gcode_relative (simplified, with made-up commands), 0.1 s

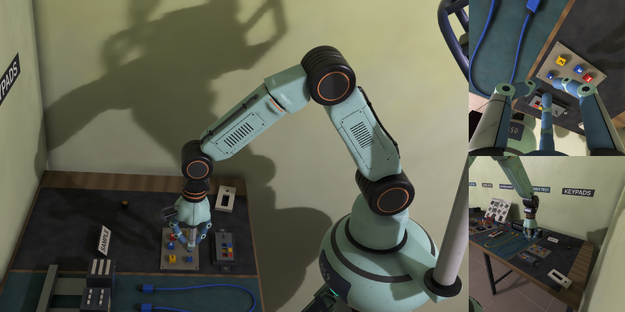R 442 -119 935, 0 0 -100, -31 -95 0, 22, tips 0 -19 147, 16 10 146, -16 10 146. Base. Camera 841 827 1883, -39 -74 -55, -91 40 11

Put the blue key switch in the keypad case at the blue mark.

G91 G1 X-1.8 Y-1.9 Z-7.3 A0.0 B0.0 C-0.5 S22.5
